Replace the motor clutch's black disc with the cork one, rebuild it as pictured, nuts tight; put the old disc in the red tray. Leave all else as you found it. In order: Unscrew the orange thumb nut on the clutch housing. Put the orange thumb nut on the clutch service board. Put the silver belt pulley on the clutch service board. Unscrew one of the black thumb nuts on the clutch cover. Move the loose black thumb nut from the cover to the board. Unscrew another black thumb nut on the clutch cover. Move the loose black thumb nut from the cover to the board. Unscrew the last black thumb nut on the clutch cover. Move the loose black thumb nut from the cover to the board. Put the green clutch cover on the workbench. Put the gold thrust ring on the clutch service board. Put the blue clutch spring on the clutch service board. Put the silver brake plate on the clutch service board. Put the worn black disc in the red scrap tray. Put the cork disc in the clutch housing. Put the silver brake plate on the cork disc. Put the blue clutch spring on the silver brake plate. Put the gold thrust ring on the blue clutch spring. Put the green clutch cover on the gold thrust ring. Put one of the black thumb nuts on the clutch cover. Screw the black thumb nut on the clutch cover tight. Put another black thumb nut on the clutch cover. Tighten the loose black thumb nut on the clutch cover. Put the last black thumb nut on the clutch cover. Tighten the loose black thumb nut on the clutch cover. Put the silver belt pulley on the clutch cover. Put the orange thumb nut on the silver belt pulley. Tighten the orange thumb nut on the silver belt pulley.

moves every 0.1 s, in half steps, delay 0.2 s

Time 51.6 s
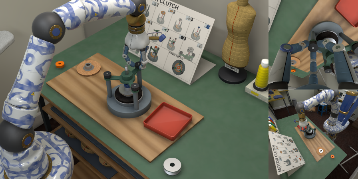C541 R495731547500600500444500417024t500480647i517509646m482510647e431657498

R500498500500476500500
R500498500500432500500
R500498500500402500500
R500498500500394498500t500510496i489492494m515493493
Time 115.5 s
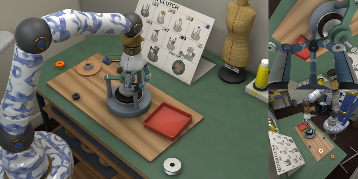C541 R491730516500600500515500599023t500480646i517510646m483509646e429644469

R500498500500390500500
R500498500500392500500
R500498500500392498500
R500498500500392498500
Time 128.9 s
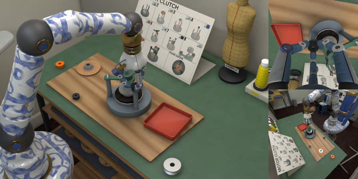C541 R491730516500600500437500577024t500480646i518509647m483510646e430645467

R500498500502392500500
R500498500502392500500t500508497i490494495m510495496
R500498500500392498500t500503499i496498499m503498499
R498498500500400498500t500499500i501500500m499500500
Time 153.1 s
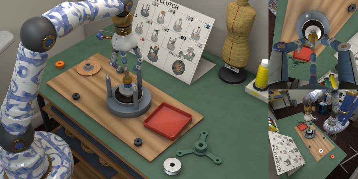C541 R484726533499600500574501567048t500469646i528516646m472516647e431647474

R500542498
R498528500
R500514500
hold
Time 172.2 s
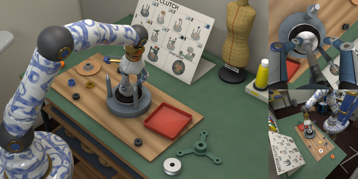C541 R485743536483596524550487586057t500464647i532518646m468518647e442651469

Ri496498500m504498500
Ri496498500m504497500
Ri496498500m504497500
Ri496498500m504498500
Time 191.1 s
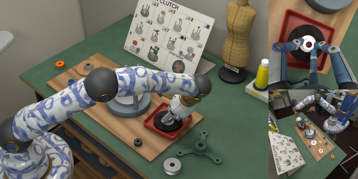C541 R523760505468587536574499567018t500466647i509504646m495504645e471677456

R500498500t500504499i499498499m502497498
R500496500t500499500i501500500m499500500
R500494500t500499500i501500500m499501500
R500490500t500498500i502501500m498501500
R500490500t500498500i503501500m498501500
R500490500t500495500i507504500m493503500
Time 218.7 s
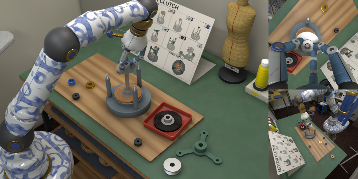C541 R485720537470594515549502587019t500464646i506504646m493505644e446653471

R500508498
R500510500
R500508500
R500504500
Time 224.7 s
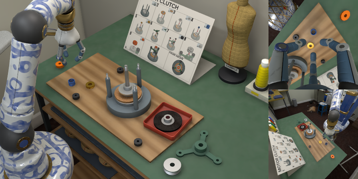C541 R425740563494600503548501588042t500471647i525514647m475514646e423647485

R492566501497500492500
R498542500497500494500
R498520500498500496500
hold
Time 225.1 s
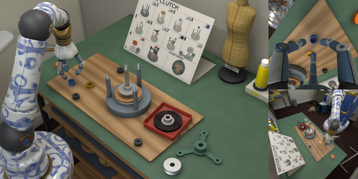C541 R424752564499600500548501587042t500471647i525514647m475515646e425651493

hold
hold
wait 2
R502510502
R502520504
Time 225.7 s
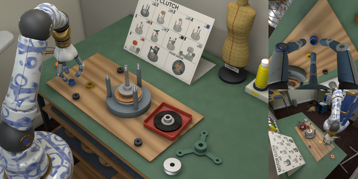C541 R424753564500600500549500587042t500471647i525514647m475515646e424651493

R500530504
R500534502
R500528500
R500520500
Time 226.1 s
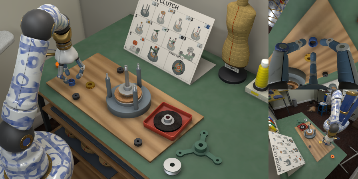C541 R424759565500600500549500587042t500471647i525514647m475515646e426653496

R500510500
hold
hold
Rt500503500i497498500m502499500
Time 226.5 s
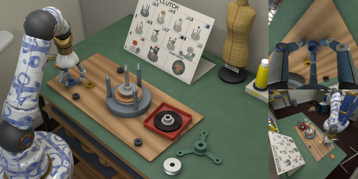C541 R424762565500600500549500587042t500471647i525514647m475515646e426654497

Rt500509500i492496500m507496500
Rt500512500i490494500m510494500
Rt500503499i496498499m503498499
Rt500506497i492495496m507496497
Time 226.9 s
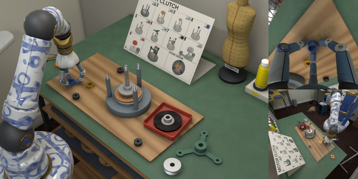C541 R424762565500600500549500587026t500480647i518510647m481511647e426654497

Rt500508496i490494494m510494495
Rt500508497i491495496m509495496
hold
Rt500506498
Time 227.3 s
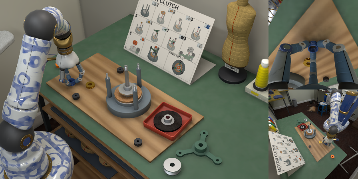C541 R424762565500600500548500587024t500481646i517509646m482510646e426654497

hold
hold
R500486500
R500468500
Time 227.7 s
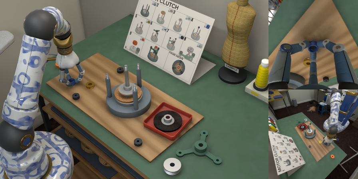C541 R424762565500600500549500587024t500481646i517509646m482511646e426654497

R500448498
R502430496e493480469
R509414495
R515406493
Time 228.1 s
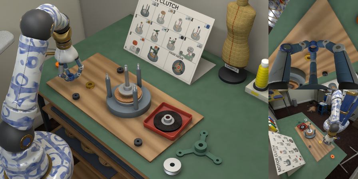C541 R424751564500600500548500587024t500481646i517509646m482511646e424651492

R521404492
R527404487
R538412479
R549420474
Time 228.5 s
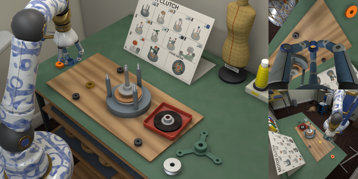C541 R429730562500600500549500587024t500481646i517509646m482511646e421646484

R563432470
R572446465
R580462459
R585478456i491497497m508494497
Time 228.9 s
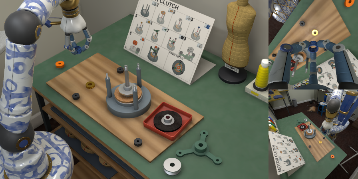C541 R444713554500600500549500587024t500481646i517509646m482511646e420643478

R589490454
R589498454
R589500454
R589500454
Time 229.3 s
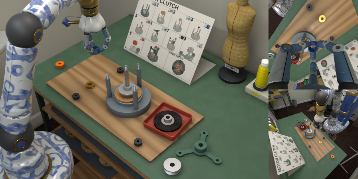C541 R463711544499600500549500587024t500481646i516510646m481510646e423643474

R582502458i493495496m510495495
R574504463500500498500
R553508471
R532512483
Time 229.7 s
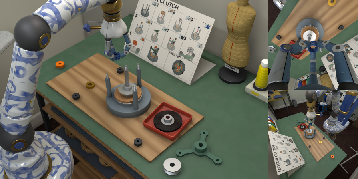C541 R479712536499600500549500587024t500481646i517509646m482510646e429645473

R515508493
hold
hold
hold
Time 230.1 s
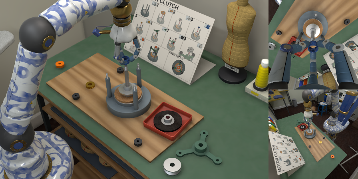C541 R484714533500600500549500587024t500480646i517509646m482510646e430646472

R498500500
R498502500
R500504500
R500506500
R498506500
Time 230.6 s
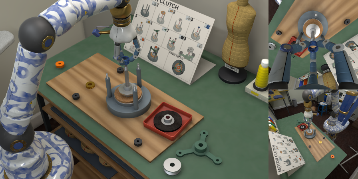C541 R484714533500600500549500587024t500480646i517509646m482510646e430645472

R498508500
R500510500e507504495
R500510500
R500510500i491497496m508494496
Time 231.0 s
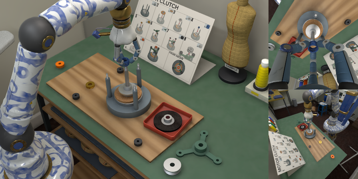C541 R483716533500600500549500587024t500480646i517509646m482510646e431646472

R500510500
R500510500
R500510500
R500510500
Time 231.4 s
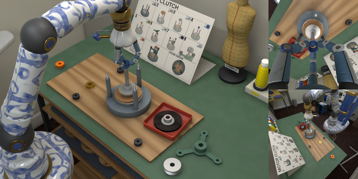C541 R483718533500600500549500587024t500480646i516510646m482510646e431646472

R500510500i493496497
R500510500
R500510498
R500510498
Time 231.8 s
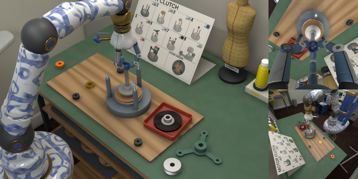C541 R483721533500600500549500587024t500480646i517510646m482510646e432646472

R500510500
R500508500
R500502500
hold
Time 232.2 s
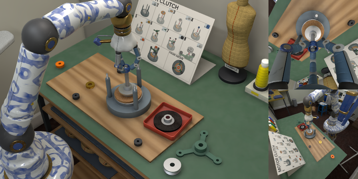C541 R483723533500600500549500587024t500480646i517510646m482510646e432646472

hold
hold
R500510500
R500524500m509496496
R500534500
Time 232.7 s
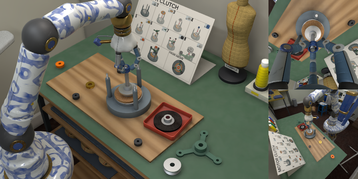C541 R483724533500600500549500587024t500480646i517510646m482510646e432646472

R500538500
R500538500
R500538500
R498536498
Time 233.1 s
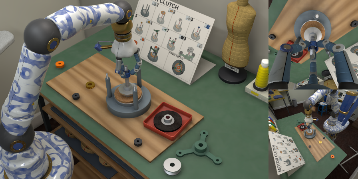C541 R483731533500600500549500587024t500481646i517510646m482510646e434647473

R500532500
R500524500
R500516500
hold
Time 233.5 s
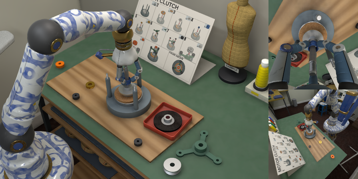C541 R483739533500600500549500587024t500481646i517509646m482510646e436649474

hold
hold
Rt500505498i494497498m507496497
R500500500500498500500t500502499i498499499m502498499
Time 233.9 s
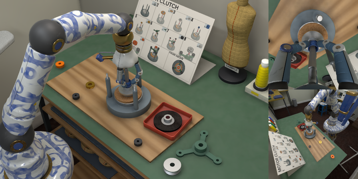C541 R483740533500600500548500587024t500481646i517510646m482510646e436649474

Rt500499500i501500500m499500500
Rt500498500i501501500m499501500
Rt500498500i501501500m498501500
Rt500498500i502501500m498501500
Rt500494500i505503500m495503500
R500496500t500494500i506503500
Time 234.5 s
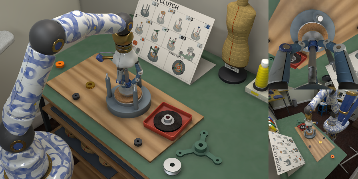C541 R483740533500600500548500588028t500478646i519511646m480512646e436649474

R500482500t500495500i505503500
R500466500
R500448500
R500436500
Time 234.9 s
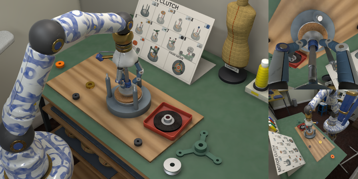C541 R483736533500600500548500588040t500472646i524514646m476514646e435648473

R500430500
R498430500t500497500i502502500m497502500
R487434509i503502500
R470442521t500497500
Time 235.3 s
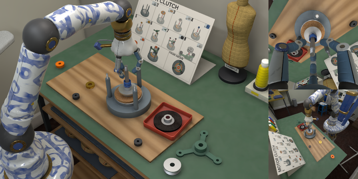C541 R483723533500600500548500588041t500472646i525514646m475514646e431646472

R444464539
R423484553
R414498560
R414504560
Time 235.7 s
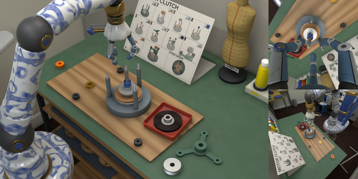C541 R474713540500600500548500588048t500468646i528516646m473516646e426645474

R418522557
R423542551
R438564542
R451580534e516512524
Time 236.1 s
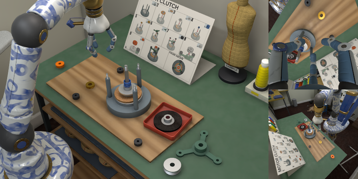C541 R453718554501600499548500588048t500468646i528516646m473516646e424645479

R466594523
R477600514
R485598509
R493590505
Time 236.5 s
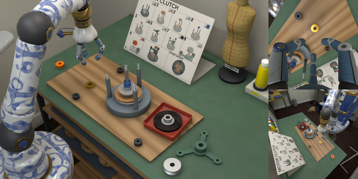C541 R446735559500600499548500588048t500468646i528516646m473516646e428649485

R498570502
R498544500
R498522500
R500506500
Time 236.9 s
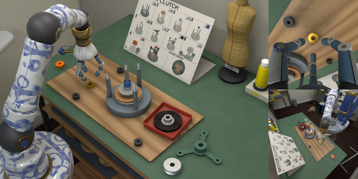C541 R444753561500600500548500588048t500468646i528516646m473516646e431652491

hold
hold
hold
hold
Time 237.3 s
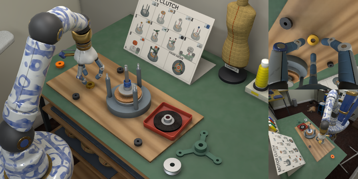C541 R444755561500600500548500588048t500468646i528516646m473516646e431653491

R498510500
R498522500
R498530500
R498532500
R500528500
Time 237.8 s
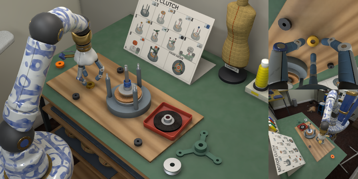C541 R444758561500600500548500588048t500468646i528516646m473516646e432654492

R500520500
R500510500
hold
hold
